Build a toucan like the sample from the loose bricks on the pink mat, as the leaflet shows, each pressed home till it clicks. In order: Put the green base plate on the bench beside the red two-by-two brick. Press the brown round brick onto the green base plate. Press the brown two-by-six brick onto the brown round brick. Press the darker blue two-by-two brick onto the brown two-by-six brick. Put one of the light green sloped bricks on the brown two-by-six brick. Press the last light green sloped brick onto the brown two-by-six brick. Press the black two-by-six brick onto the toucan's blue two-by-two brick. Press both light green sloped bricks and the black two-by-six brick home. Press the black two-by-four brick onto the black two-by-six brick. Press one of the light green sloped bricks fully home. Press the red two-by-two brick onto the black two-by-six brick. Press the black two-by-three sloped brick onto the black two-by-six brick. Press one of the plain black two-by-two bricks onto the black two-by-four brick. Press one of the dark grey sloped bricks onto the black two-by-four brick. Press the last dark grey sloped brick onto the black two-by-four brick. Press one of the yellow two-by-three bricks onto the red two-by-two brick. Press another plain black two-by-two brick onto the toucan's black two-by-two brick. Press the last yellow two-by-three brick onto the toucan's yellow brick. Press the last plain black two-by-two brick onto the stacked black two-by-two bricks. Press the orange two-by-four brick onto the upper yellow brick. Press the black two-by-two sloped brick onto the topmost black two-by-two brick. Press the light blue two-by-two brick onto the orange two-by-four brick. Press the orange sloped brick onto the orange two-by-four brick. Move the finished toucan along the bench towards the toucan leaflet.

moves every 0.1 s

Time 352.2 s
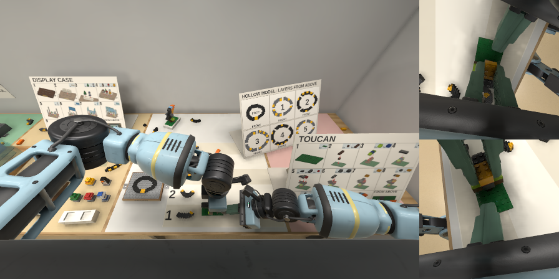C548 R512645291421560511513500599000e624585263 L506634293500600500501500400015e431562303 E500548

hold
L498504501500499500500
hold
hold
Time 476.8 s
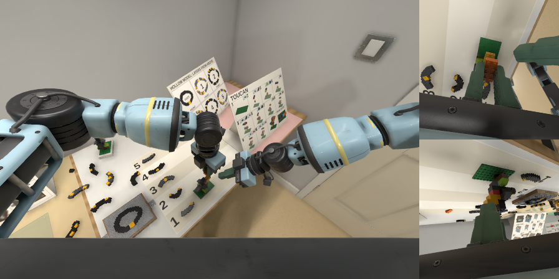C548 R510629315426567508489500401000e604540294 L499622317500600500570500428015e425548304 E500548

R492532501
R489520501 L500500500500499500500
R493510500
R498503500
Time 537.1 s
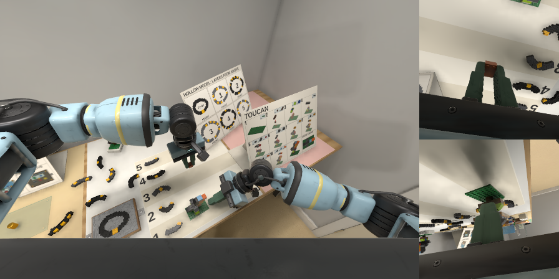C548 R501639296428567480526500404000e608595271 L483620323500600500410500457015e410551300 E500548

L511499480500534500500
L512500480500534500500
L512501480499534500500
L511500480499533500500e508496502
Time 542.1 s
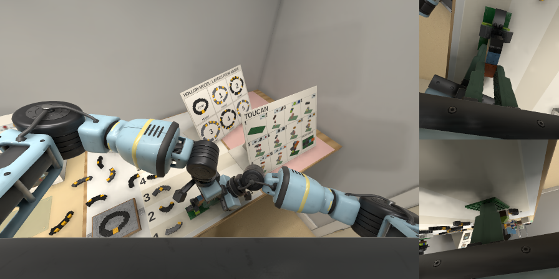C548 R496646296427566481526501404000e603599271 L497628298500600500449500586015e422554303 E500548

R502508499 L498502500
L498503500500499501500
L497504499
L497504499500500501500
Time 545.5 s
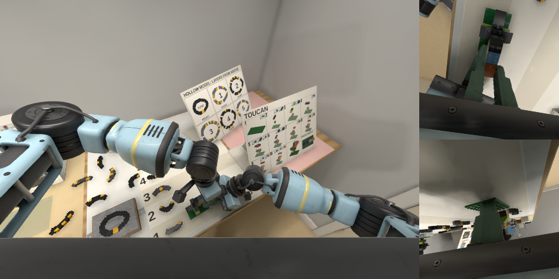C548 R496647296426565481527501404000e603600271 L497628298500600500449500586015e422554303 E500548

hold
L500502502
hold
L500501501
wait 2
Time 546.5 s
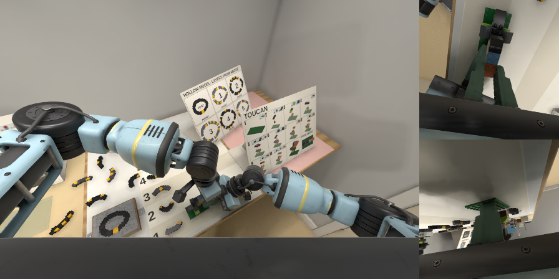C548 R496647296426564481527502404000e603600271 L496629298500600500449499586015e422555304 E500548

L494509498499500503500
L492510497
L492510497498499503500
hold
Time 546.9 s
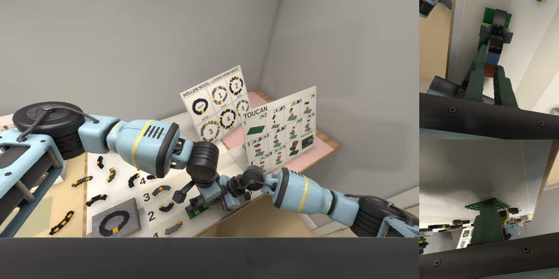C548 R496647296425564480527502404000e602600271 L496629298499600501449499586015e421555304 E500548

hold
L496505500499500501500
L499500502499500499510
R503514499 L500499502
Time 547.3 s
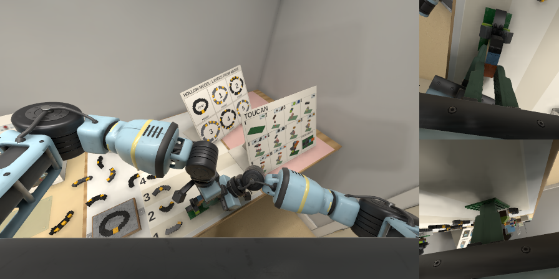C548 R496646296426564480527501404000e603600271 L497628298501600500449500586023e421555303 E500548

R503509499 L500499502
R503508499 L501494502
R503507499 L499488500
L491483495
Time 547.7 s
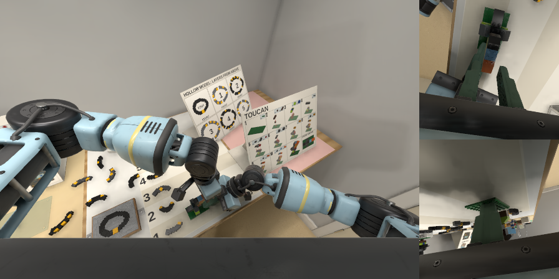C548 R496646296427565481527501404000e603600271 L497625298500600500449500586025e421553303 E500548

L482481490500500500497
L479485488
L480492487
L487498492
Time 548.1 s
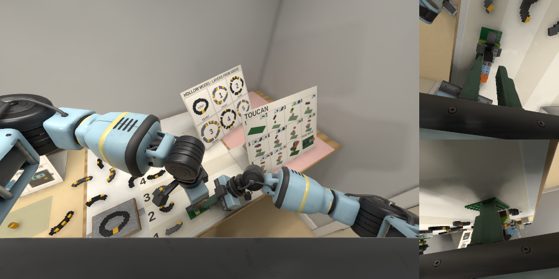C548 R496646296427566481527501404000e603600271 L488619293500600501449500586022e413549301 E500548

hold
hold
hold
hold
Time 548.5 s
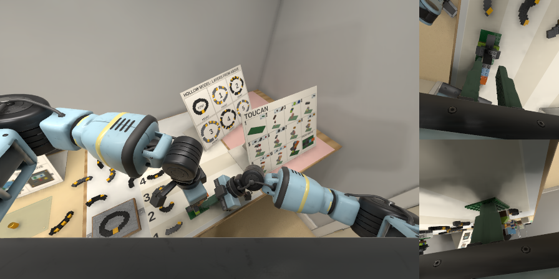C548 R496646296427566481527501404000e603600271 L487619293500600501449500586022e411549301 E500548

L500510499
L500519499
L500519500499501500500
L500514500
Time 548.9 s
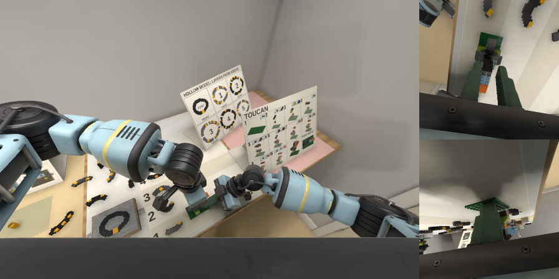C548 R496646296427566481527501404000e603600271 L487625293500600500449500586022e412552301 E500548

L500512500500500500500
L500512500
L500512500e502504501
L500512500
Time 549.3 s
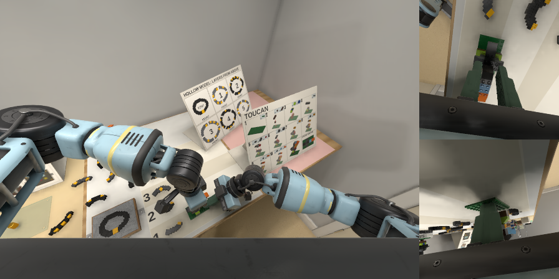C548 R496646296427566481527501404000e603599271 L487630292500600500449500586022e413555300 E500548

L500511500
L501509500
L501506500
hold
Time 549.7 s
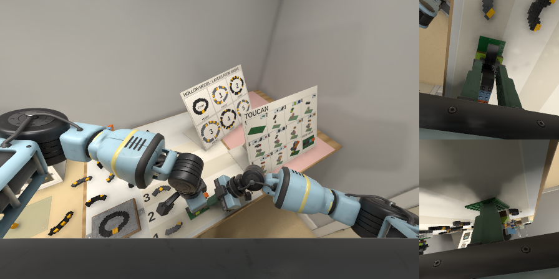C548 R496646296427566481527501404000e603600271 L487633292500600500449500586022e413556301 E500548

hold
L500502501
L500504501
hold
L500505500
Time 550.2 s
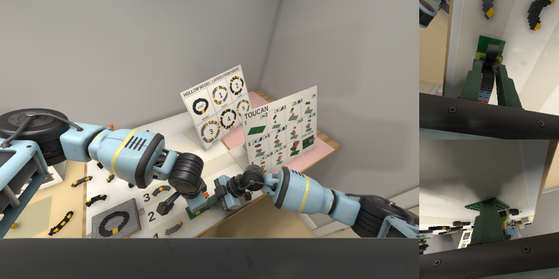C548 R496646296427566481526501404000e603600271 L487633292500600500449500586022e413557301 E500548

hold
L499505500
hold
hold
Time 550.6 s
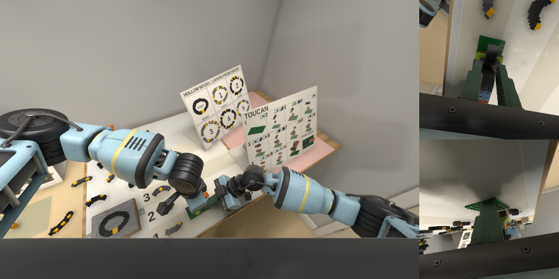C548 R496646296427566481526501404000e603600271 L487633292501600500449500586022e413557301 E500548

hold
L499506500
L499507500
L499508500
hold
hold
L499509500
L499510500
hold
hold
L499511500
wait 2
L498509500
L498507500
L498505500
L498503500
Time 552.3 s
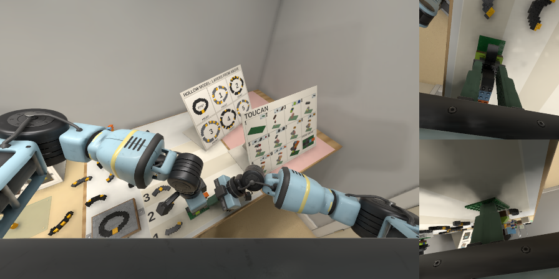C548 R496646296427566481526501404000e603600271 L487633292501600500449500586022e413557300 E500548

L497501499
hold
L499500500
hold
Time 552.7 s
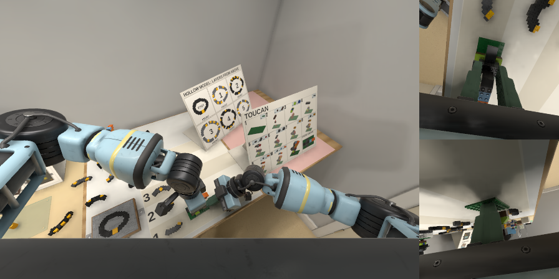C548 R496646296427566481526501404000e603600271 L486633292500600500449500586022e412557300 E500548

hold
hold
L500501500
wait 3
L500500500
L500498500
L501491500
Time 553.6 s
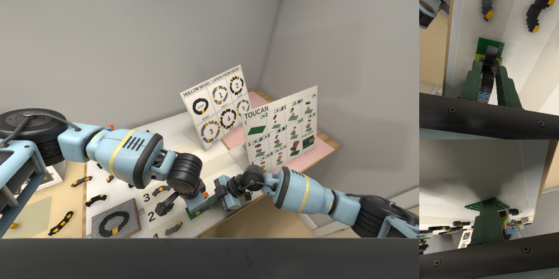C548 R496646296427566481527501404000e603599271 L486632292500600500449500586022e412556300 E500548

L502483500
L502479501
L505479503
L516488509
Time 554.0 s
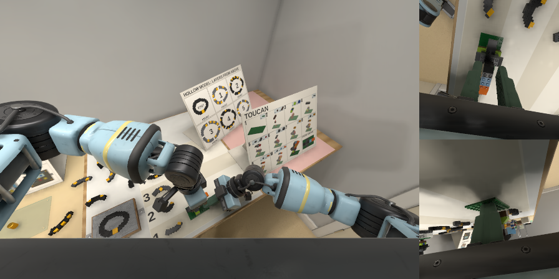C548 R496646296427566481527501404000e603599271 L488624292500600500449500586022e413552301 E500548

L527497516500500500478
L526503516
L519503512
L510501506
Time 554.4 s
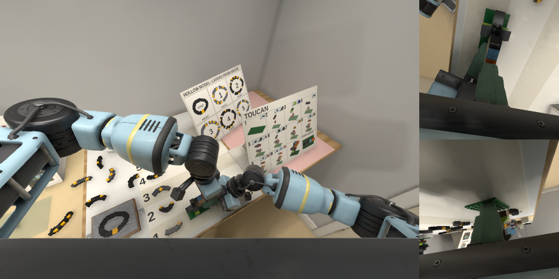C548 R496646296427566481527501404000e603600271 L497624298500600500449500586000e422552303 E500548

hold
L500501501
hold
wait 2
L500504500
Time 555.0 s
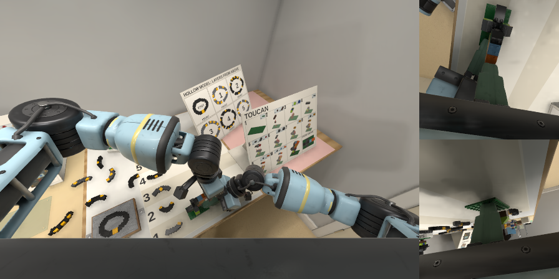C548 R496646296427566481527501404000e603599271 L498624298500600500449500586000e423552303 E500548

L500507500
L500507501
L500505501
hold
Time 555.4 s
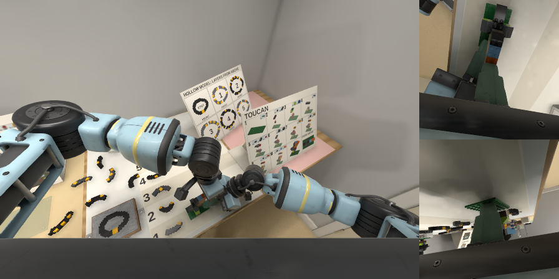C548 R496646296427566481527501404000e603599271 L498626299500600500449500586000e423554303 E500548

hold
R503508499 L499502499
R503509499 L499503499
L498504499
hold
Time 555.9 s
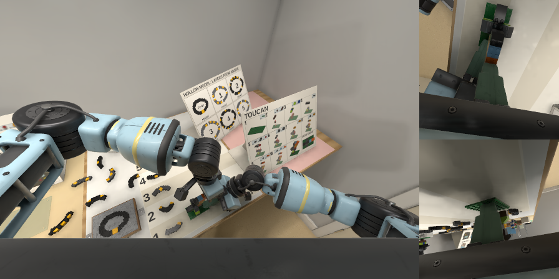C548 R496646296427565481526501404000e603600271 L498626299501600501449500586000e422554303 E500548

L498504499
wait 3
R503508499 L498503499
R503507499 L498502500
hold
R503506499
hold
hold
L499502499
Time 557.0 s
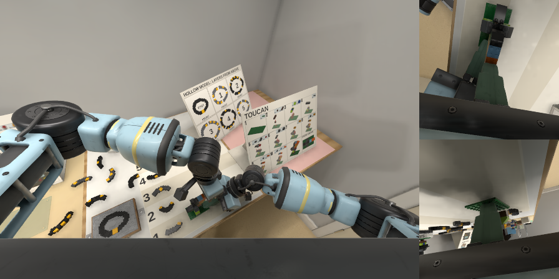C548 R496646296427566481526501404000e603600271 L498626299501600500449500586000e422554303 E500548

Le499509498
Le497517497
L499502500e497518496
L499501500e499512498
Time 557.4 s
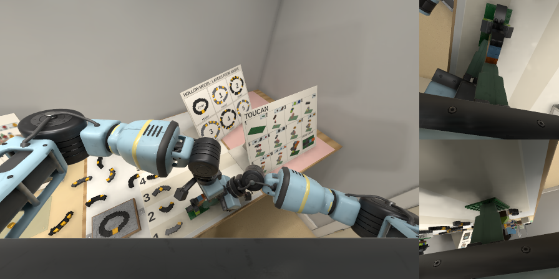C548 R496646296427566481526501404000e603600271 L498626299501600500449500586000e422559302 E500548

L500500500
L501497500
L499493501
R503502499 L485491504
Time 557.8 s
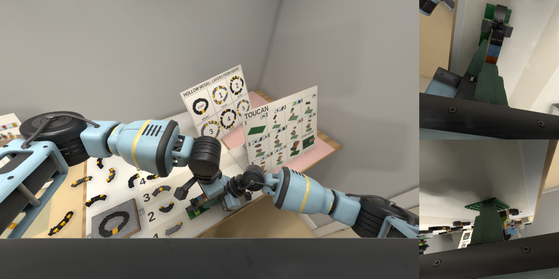C548 R496646295427566481526501404000e603599271 L498624298500600500449500586000e421559302 E500548

R503499500 L469491507
R502498500 L456490510
L449490511
L447489511
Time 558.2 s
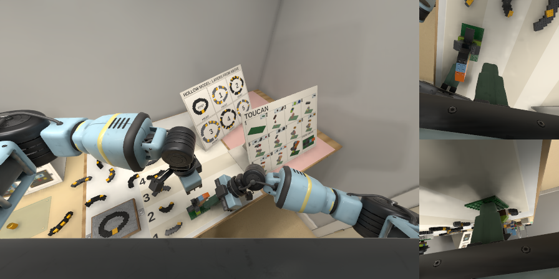C548 R497645295428567480526500404000e604599271 L481620302501600500449500586000e404555297 E500548

R501499500 L447489511
R509492502 L446490511
R518483505500500499500 L446490511e458487470
R522474506503498494500e516477507 L447489511
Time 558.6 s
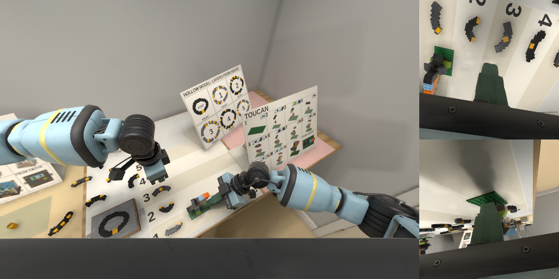C548 R501642296429567481526500404000e607596271 L457615307501600500449500586000e384550285 E500548

R520468505505497489500e512472514 L450489511
R511471503506496487500e502475519 L463493508
R503478500506495486500 L478497504499500501500e489492488
R499480500507495486500 L485497503500499501500e496473495
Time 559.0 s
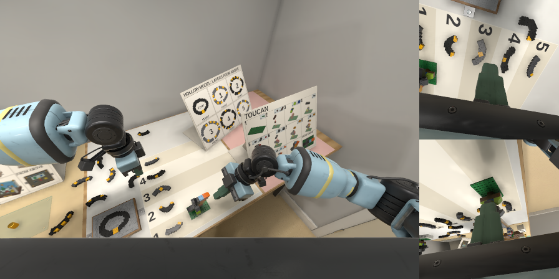C548 R506630298443581484532503405000e609586278 L441612311500600500449500586000e373547275 E500548

R494480498508495483530 L487497503501498501500e498465496
R484480494509494479500 Le500479498
R473481492510492475500 L497499500
R468488491510491473500
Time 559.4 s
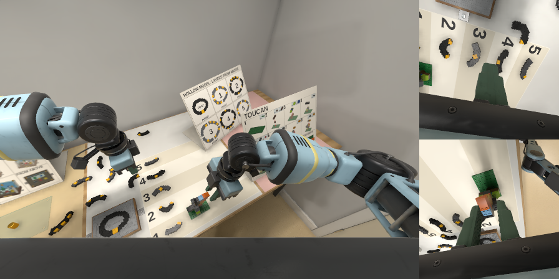C548 R502622297466593491540505408023e591577293 L438611312499600501448499585000e372537274 E500548

R470493492508492476500
R477496493506494482500
R485498495504496488500
hold
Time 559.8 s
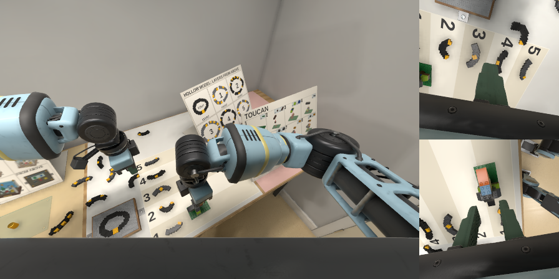C548 R490619294499600500551500414030e566570301 L438611312499600501448499585000e373537274 E500548

hold
hold
hold
hold
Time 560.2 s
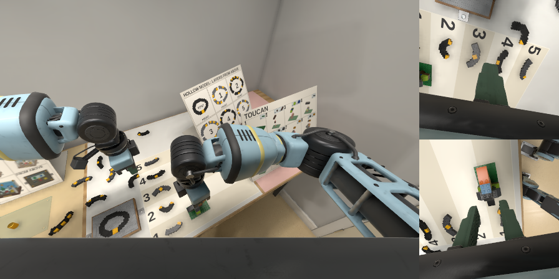C548 R489619294500600500551500414030e565570301 L437611312499600501448499585000e373537274 E500548

R502510502500501500500
R504520504500502500500
R504523503500502500500
R501521501
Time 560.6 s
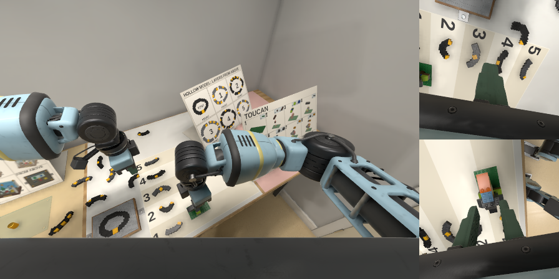C548 R491625294500600500549500413030e567573300 L437611312499600501448499585000e373537274 E500548

R500518500
R500516500
R500510500
hold
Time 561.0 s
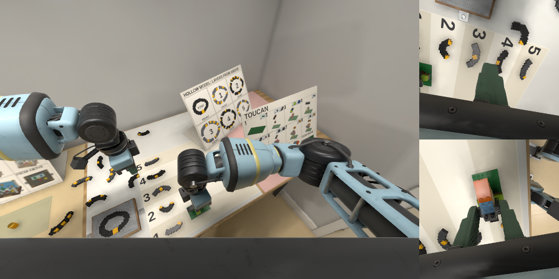C548 R491632295500600500549500413030e567576299 L437611312499600501448499585000e373537274 E500548

hold
R500500500500500500470
hold
hold
hold
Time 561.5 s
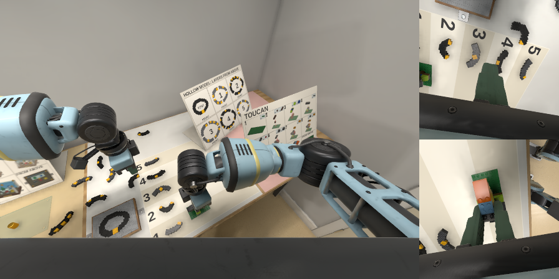C548 R491632295500600500549500413015e567577299 L437611312499600501448499585000e373537274 E500548

R500498500
R500491500
R502482500
R508480501
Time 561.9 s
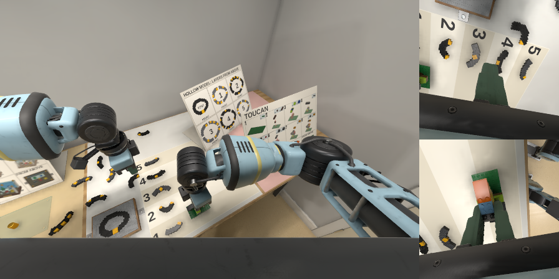C548 R491628295500600500549500413015e567575299 L437611312499600501448499585000e373537274 E500548

R518484503
R531491506
R540496508
R545499508e545493493
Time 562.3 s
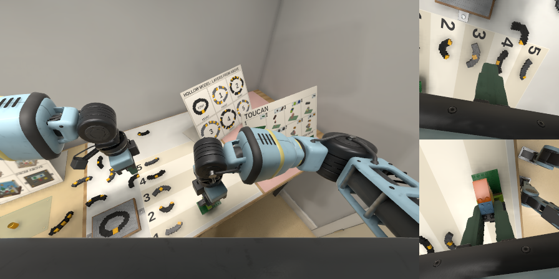C548 R503623297500600500549500413015e580572299 L437611312499600501448499585000e373537274 E500548

R545499508e545492490
R545500508e544493486 L500500500
R545500509e543493484
R544501512e541493482
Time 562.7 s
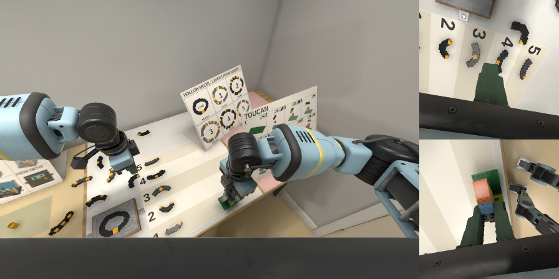C548 R523623300500600500549500413015e599569293 L438611312499600501448499585000e373537274 E500548

R543501515e538492480
R542502517e535491479
R542504519
R541504521
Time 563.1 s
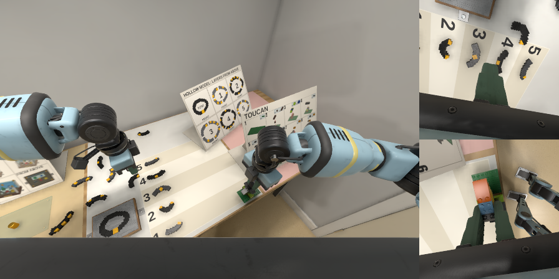C548 R541624307500600500549500413015e614566284 L438611312499600501448499585000e373538274 E500548

R540503522
R540504523
R540504523
R540503523
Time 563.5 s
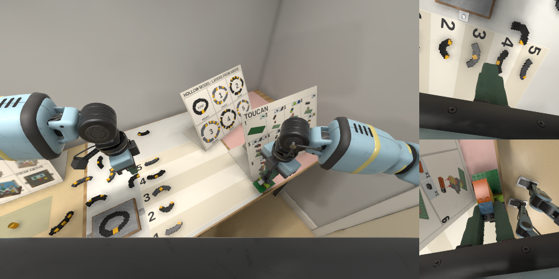C548 R557626316500600500549500413015e623563277 L438611312499600501448499585000e373537274 E500548

R539503522
R533503518
R525503514
R514501508e504495497
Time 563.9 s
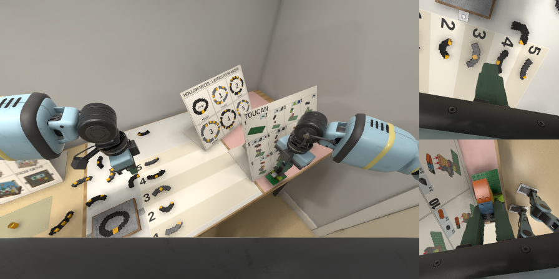C548 R573627325500600499549499413015e627562272 L437611312499600501448499585000e373537274 E500548

hold
hold
hold
hold
hold
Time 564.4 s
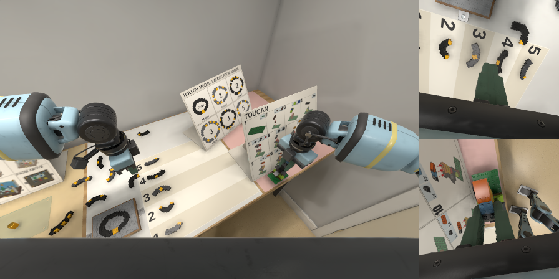C548 R574627325500600500549500413015e628561272 L438611312499600501448499585000e373537274 E500548

R499505501
R499510502
R499510502
R499507501
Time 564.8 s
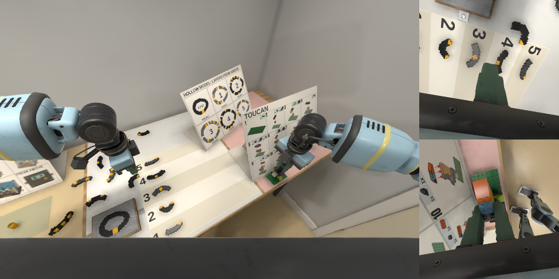C548 R574630326500600500549499413015e627562273 L438611312499600501448499585000e373537274 E500548

R500506500
R500505500
R500503500
hold
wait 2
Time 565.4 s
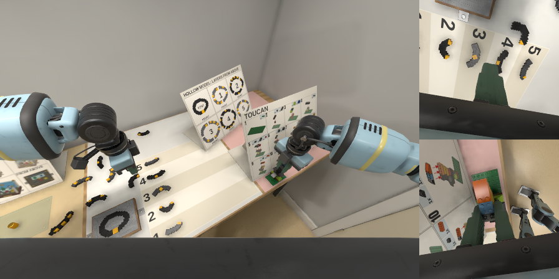C548 R574632326500600500549500413015e627563273 L438611312499600501448499585000e373537274 E500548

R500501500500500500520
hold
R500500500
hold
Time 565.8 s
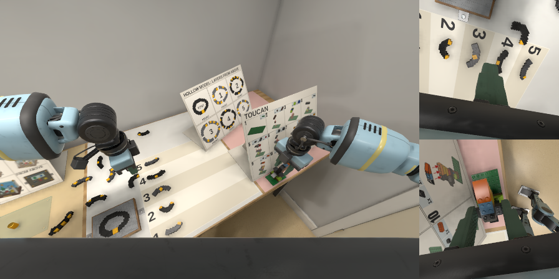C548 R574632326500600500549500413035e627563273 L438611312499600501448499585000e373537274 E500548

R500498500 L500500500500500500540
R500489500 L500500500500500500540
R500478500 L500500500500500500540
R500471500 L500500500500500500540
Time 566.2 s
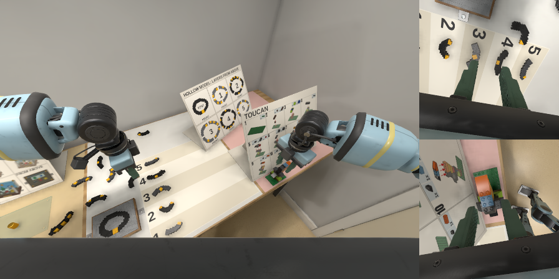C548 R574626326500600500549500413035e627561273 L438611312499600501448499585039e373537274 E500548

R501470500500500500524 L500500500500500500528
R504469498
R509467494
R517462490
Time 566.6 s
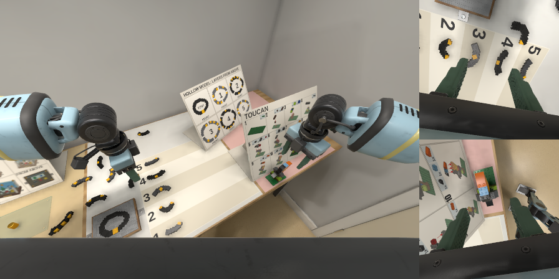C548 R577611324500600500549500413059e630556271 L438611312499600501448499585060e373537274 E500548

R521458488
R519465488
R513476491
R507487496
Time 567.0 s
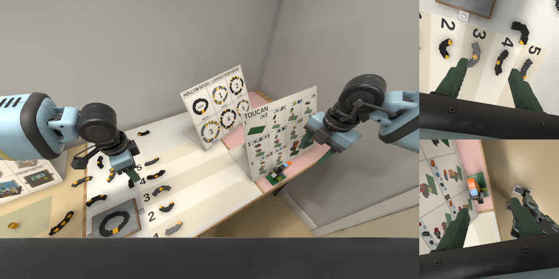C548 R583599320500600500549500413059e635551264 L438611312499600501448499585060e373537274 E500548

hold
hold
hold
hold
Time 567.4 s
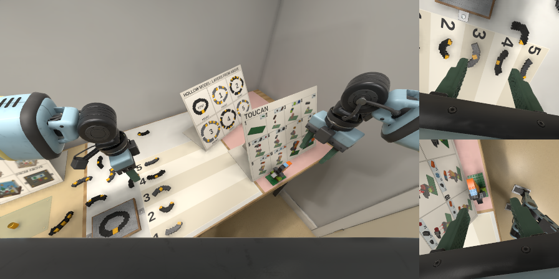C548 R584597320500600500549500413059e635550264 L438611312499600501448499585060e373537274 E500548

hold
hold
hold
hold
